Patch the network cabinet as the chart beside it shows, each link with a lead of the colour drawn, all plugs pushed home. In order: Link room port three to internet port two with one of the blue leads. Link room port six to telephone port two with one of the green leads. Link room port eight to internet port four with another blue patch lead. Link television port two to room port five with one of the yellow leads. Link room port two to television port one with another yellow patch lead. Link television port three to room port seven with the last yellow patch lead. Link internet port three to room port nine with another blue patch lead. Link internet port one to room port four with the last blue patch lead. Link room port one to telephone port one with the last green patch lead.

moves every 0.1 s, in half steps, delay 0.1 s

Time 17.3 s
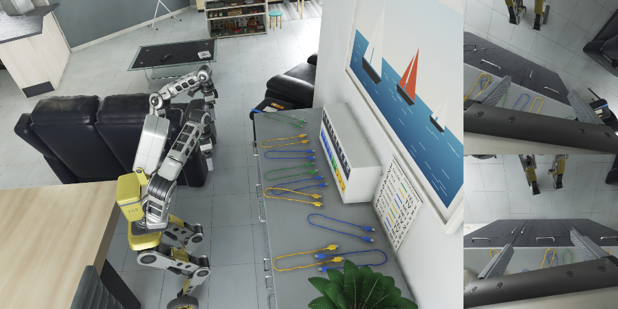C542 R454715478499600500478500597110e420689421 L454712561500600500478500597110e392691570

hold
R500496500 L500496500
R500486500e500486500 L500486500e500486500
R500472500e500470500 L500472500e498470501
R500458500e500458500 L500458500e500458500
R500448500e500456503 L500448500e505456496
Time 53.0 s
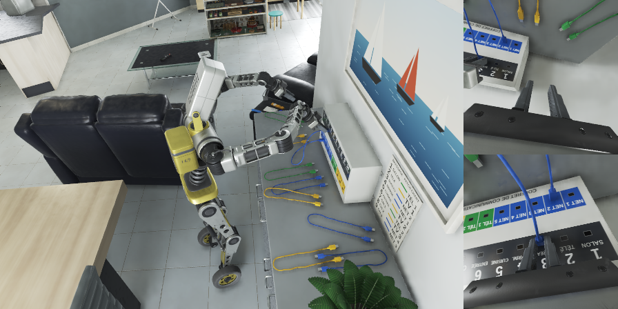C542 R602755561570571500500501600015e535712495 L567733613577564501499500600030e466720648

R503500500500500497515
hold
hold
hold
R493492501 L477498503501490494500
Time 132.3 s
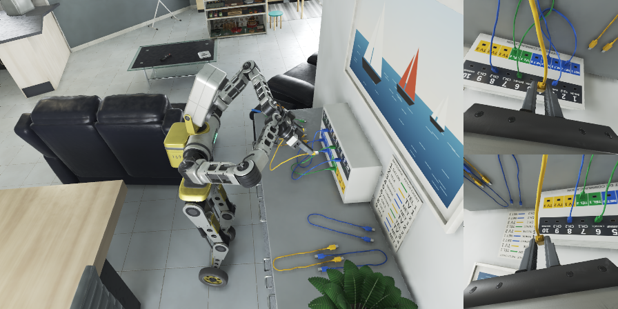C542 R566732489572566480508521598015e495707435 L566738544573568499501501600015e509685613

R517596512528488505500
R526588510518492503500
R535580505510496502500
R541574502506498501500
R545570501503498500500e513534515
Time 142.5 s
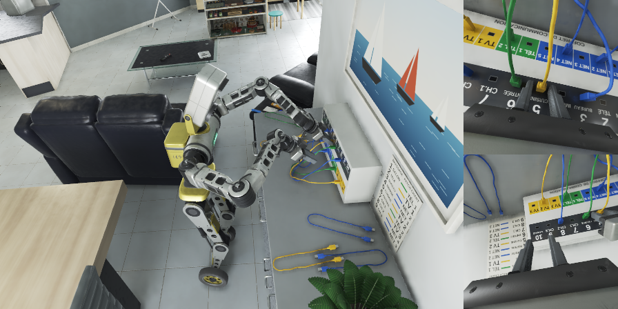C542 R569733486576565501499501600030e489711425 L603754538572570499500501600030e522700595

R482498468500510490500 L490490500
R466496440500518482500 L480476501
R454494426501524476500 L467460498
R456496428499522477500 L457452499
R473498455499514486500 L447450502e477458519
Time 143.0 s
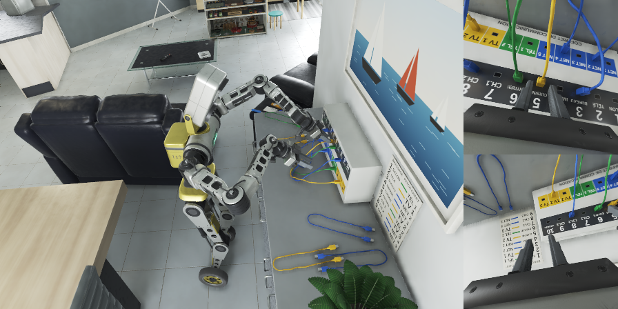C542 R561732473584553490512500599030e479714415 L598749538572570499500501600030e520695599

L439448501
R500500500 L432450502500502497500
L431452508501504494500
L436462527499510483500
L445472543500518472500
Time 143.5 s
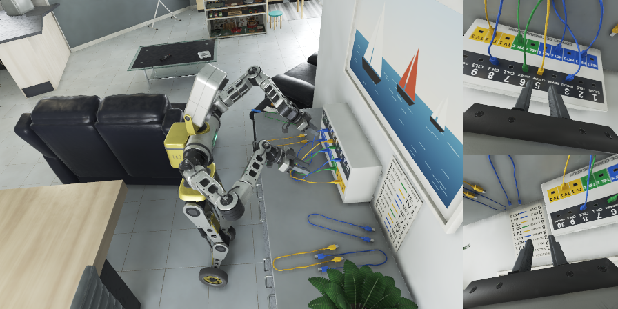C542 R559732469586550486516500599030e478715414 L581735539574567498502501600030e512686609

L459486547499520470500e459508586
L472494539500518474500e466514569
L487498519500512484500
L497500505
L500500500500500500500
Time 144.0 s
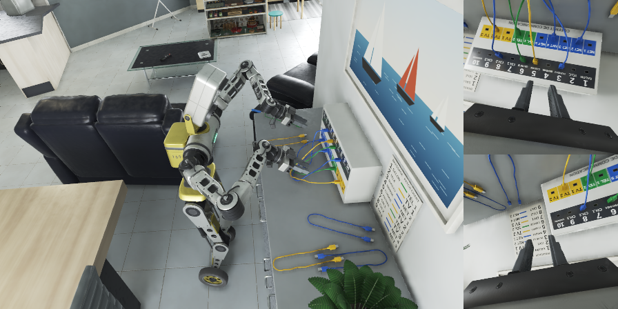C542 R559732470586550486516500599030e478714414 L572732548586549485517500599030e505689624

hold
L500500500 B500500502
B500500511
B500500528
R500500503 L501500504 B500500544
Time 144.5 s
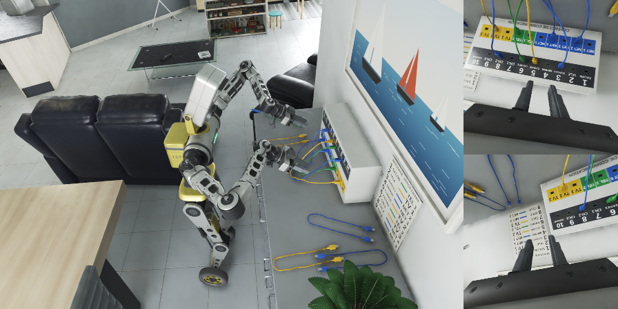C542 R561732472586550488514500599030e482715416 L572732551586550487514500599030e501689626

B500500552
R500500503 B500500548
B500500534
R500500497 L500500497
R499500496 L501500494
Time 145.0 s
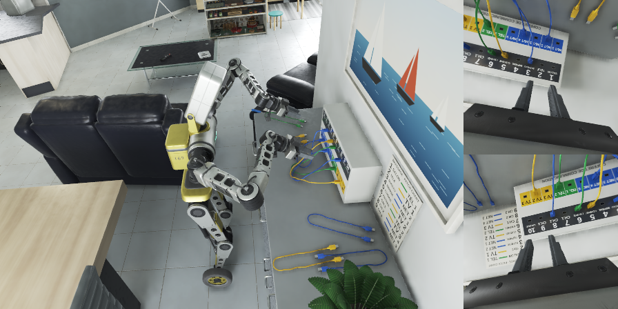C542 R568732494587550501499500600030e498714425 L567732574587550501499500600030e487689635

hold
hold
hold
hold
hold
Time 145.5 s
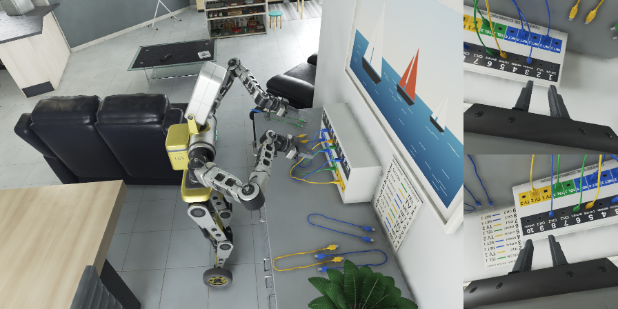C542 R568732493587550501499500600030e497715424 L567732572587550501499500600030e488689635

L509524511499498506508
L516550523499496511500
L526576535498496517500
L530588540500496518500e517530502
L530596540501494520500e520530499
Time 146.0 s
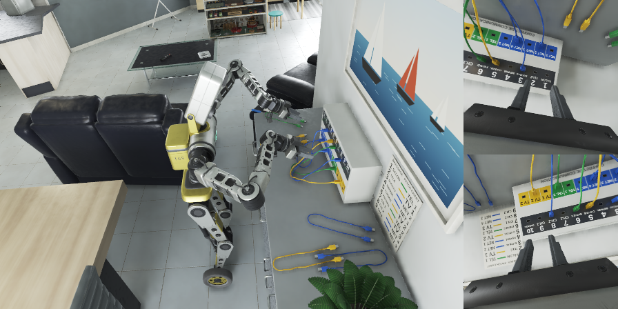C542 R568732493587550501499500600030e497715424 L572744578582558502497501600038e491694636

L529594535500494518500e524548504
L524590529498496517500e522554505
L518586524499498511500e518544500
L511580517499498508500
L507576512499498506500
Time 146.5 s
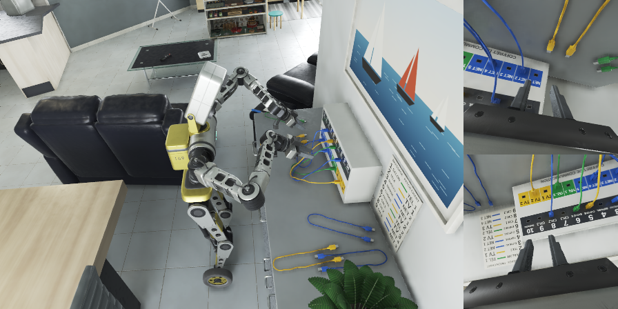C542 R568732493587550501499500600030e497715424 L578768586573569505493500600038e496706635

L506564508
L504550505500500503500
L501528502
hold
hold
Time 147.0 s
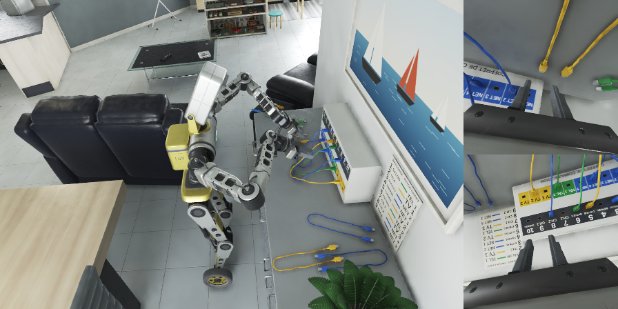C542 R568732492587550501499500600030e497715424 L579782587570571505492500600038e499712635

hold
hold
L510522502
L517546504499500498500
L515550503
L507538499
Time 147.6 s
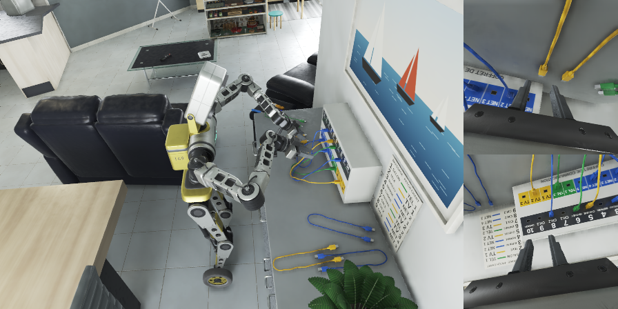C542 R568732492587550501499500600030e497715424 L581788588571571505492501600038e501716633

L502528499
L500522500
L500514500
hold
hold
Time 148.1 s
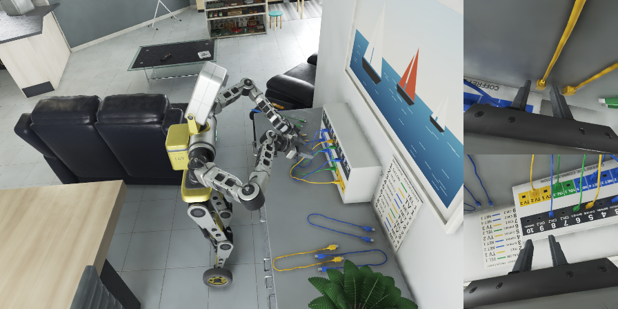C542 R568732493587550501499500600030e497715424 L582794588571570505492501600038e502720633

L500498500500502500462
hold
L498500501500500500500
hold
hold
hold
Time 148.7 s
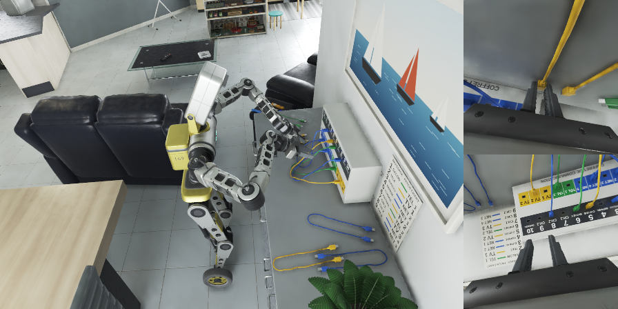C542 R568732492587550501499500600030e497715424 L582793588571570505493501600015e501719633

R500500500500500500525 L497478500502500499500
L493452501503500497500
L490424500507500496500e486456509
L490408500511500494500e485450507
L493396504515498490500e486444501
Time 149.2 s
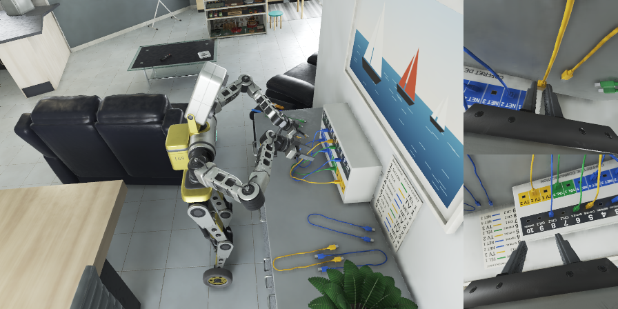C542 R568732492587550501499500600055e497715424 L580779588573568508493496600015e499712635

L496390508523496487500
L503380513533494480500
L508374516541494477500e496446480
L512372518542492476500e495442475
L512372518541490477500e496440467
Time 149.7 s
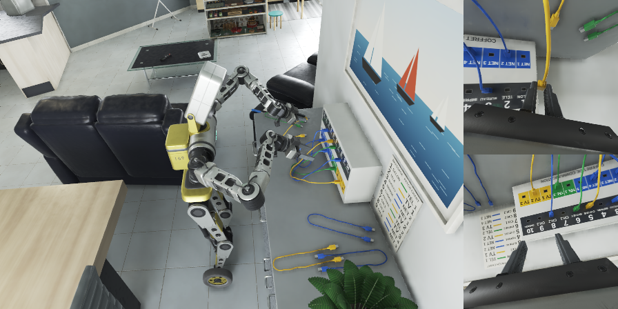C542 R568732492587550501499500600055e497714424 L581747591583548529485469594015e496697632

L510372518539486478500
L507370518537482479500
L507372518537480482500e497452461
L508374519536478484500e494450455
L507376521534474485500e496454451
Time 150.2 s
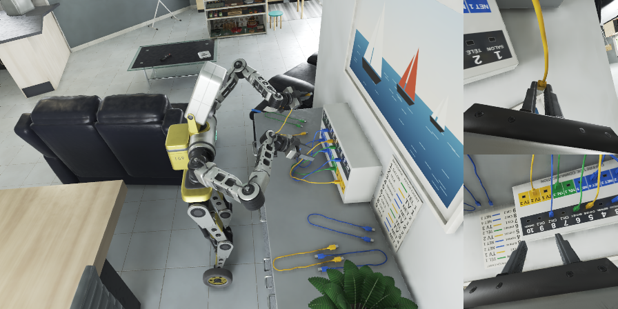C542 R568732493587550501499500600055e497715424 L583713596582519554464444574015e495684621

R500502503501502502500 L507376521531470487500e501462448
R496508517509506508500 L505378522528468490500e503466443
R491516536518514519500 L505380522526466491500e504470439
R485524554527520530500 L505380522521464493500e508478434
R481530565534526534500 L505382522516462497500e511486429
